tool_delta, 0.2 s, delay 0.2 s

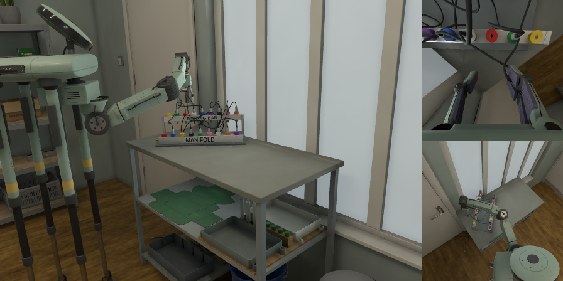R -163 326 1990, 3 100 -1, -100 3 4, 60. Base. Camera 1313, -1 27 96, 100 4 0

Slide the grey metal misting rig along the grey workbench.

R516500484530505500501 B500500500
